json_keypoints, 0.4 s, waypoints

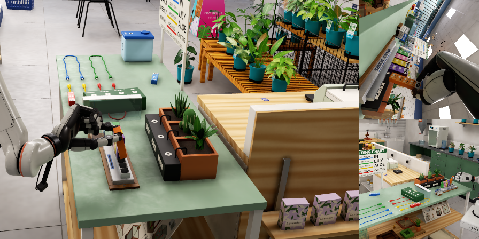R 511 -452 146, 96 -25 -11, 27 94 22, 8, tips 21 46 177, 22 87 178, 10 64 89, -14 61 80, -31 59 72. Base. Camera -80 -1566 773, 54 73 -41, 82 -57 7
{"arm": {"points": [395.9, -421.7, 158.7, 507.5, -465.1, 142.6, 515.1, -438.9, 148.8], "thumb": [21.4, 46.4, 176.6], "index": [21.8, 87.1, 178.1], "middle": [9.6, 64.2, 89.0], "ring": [-14.2, 61.1, 79.6], "little": [-30.9, 59.1, 72.3]}, "base": [0.0, 0.0, 0.000]}

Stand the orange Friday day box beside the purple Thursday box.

{"arm": {"points": [398.7, -418.2, 145.9, 511.4, -457.7, 130.5, 516.8, -439.0, 135.0], "thumb": [23.6, 72.7, 167.9], "index": [26.8, 62.2, 169.1], "middle": [9.4, 63.7, 89.3], "ring": [-14.6, 60.8, 79.7], "little": [-30.3, 59.0, 72.8]}, "base": [0.0, 0.2, 0.000]}
